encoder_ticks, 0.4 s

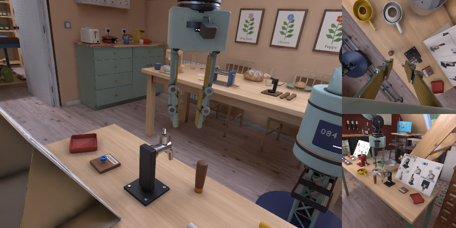R joints 19 40 95 0 45 115, 804 -258 215, 0 1 -100, 73 -69 -1, 45. Torso joints 156. Camera 1210 48 421, -69 -62 -37, -68 73 7
2259,2503,3127,2053,2564,3353,45,156

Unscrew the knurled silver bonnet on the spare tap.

2280,2525,3074,2047,2593,3721,45,156
